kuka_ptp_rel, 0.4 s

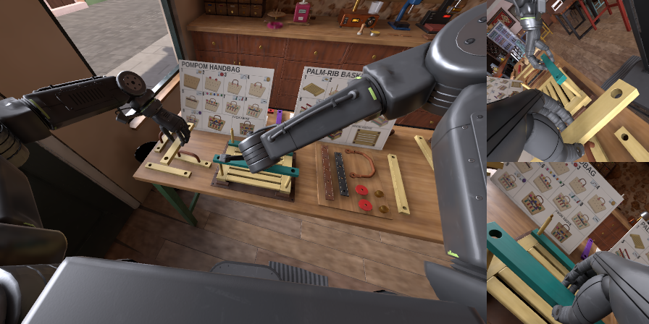R joints 116 10 -124 122 61 -69 124, 440 6 142, 1 1 -100, 100 -7 1, 22, tips 12 22 104, 18 56 106, 3 56 105, -10 55 102, -24 52 91. L joints 97 59 -107 83 133 -73 -86, 502 276 152, 0 0 -100, 18 98 0, 22, tips 13 -21 105, 18 -55 105, 4 -56 105, -10 -56 103, -24 -52 92. Torso joints 707. Base. Camera 128 9 569, 59 6 -80, 10 -99 0

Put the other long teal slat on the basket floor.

R: PTP_REL {A1 -0.71, A2 -0.15, A3 -0.34, A4 -0.15, A5 -0.82, A6 -0.07, A7 0.41}
R: GRIP(7.1)
R: SET_thumb({thumb_x -0.7, thumb_y -1.0, thumb_z 0.0})
L: GRIP(6.7)
